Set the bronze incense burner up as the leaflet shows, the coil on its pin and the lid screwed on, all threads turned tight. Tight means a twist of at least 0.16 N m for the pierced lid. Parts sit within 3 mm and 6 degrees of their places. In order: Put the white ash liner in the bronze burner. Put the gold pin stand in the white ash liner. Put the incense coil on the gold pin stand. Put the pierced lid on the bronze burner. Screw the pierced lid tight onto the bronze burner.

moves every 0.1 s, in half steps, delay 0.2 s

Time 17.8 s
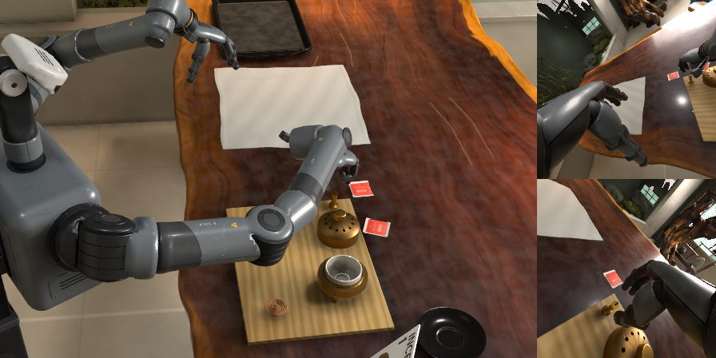C540 R550806613506600504578493562037t517520623i526573625m506574625r487540566e506751509 L474744639499600499421499439096t517513622i529394623m506393625r482393621e378741643

R502532501i499495500m500495500
R500526500t500503500i499494500m500495500
R498518499t500503500i499494500m500495500
R500512500t500503500i499494500m500495500
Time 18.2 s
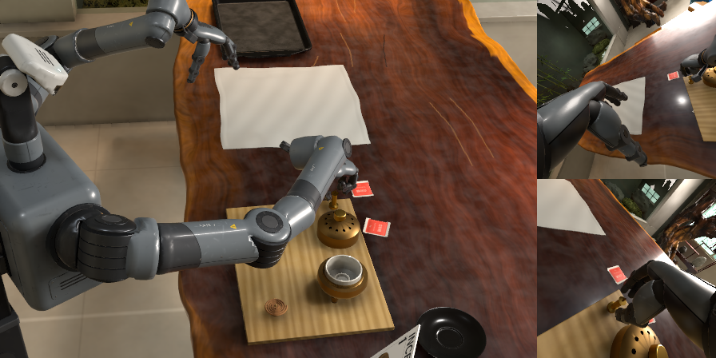C540 R551813613506600504578493562027t517523623i525567625m506568625r487540566e505754510 L474744639499600499421499439096t517513622i529394623m506393625r482393621e378741643

R500506500t500504500i499494500m500495500
Rt500504500i499494500m500495500
Rt500504500i499494500m500495500
Rt500504500i499494499m500495500
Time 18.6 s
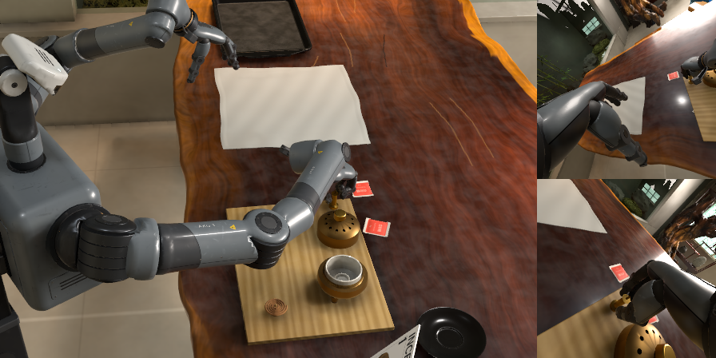C540 R550815613506600504578493562016t517527623i525559625m506562625r487540566e505755511 L474744639499600499421499439096t517513622i529394623m506393625r482393621e378741643

Rt500504500i499493499m500495500
Rt500504500m500495500
Rt500499500i500499500m500495500
Rt500503499i500498499m500499499
